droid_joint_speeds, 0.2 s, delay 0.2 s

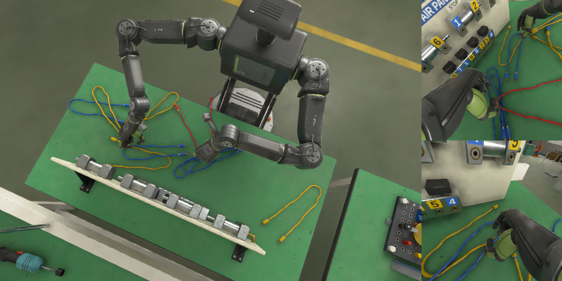R joints 89 73 -103 108 -135 52 -74, 540 -365 911, 29 33 -90, 74 -68 -1, 14, tips 17 27 106, 17 68 107, 6 43 74, -10 41 66, -21 39 59. L joints 87 19 -79 102 -107 76 -119, 438 -66 994, -26 -11 -96, -87 46 18, 11, tips 17 -27 106, 18 -64 107, 6 -44 73, -10 -40 65, -21 -39 59. Torso joints 400. Base. Camera 649 54 2110, -22 -9 -97, -40 92 0

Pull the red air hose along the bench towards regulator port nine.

[0.00, 0.00, 0.00, 0.00, 0.00, 0.00, 0.00, 0.86, 0.000, 0.000, 0.000, 0.000, 0.000, 0.000, 0.000, 0.000, 0.000, 0.000, 0.000, 0.000, 0.000, 0.000, 0.000, -0.55, -0.02, -0.17, -0.04, -0.42, -0.76, -0.25, 0.85, 0.005, 0.004, 0.000, 0.000, 0.000, 0.000, 0.000, 0.000, 0.000, 0.000, 0.000, 0.000, 0.000, 0.000, 0.000, 0.000, 0.000, 0.000, 0.00]
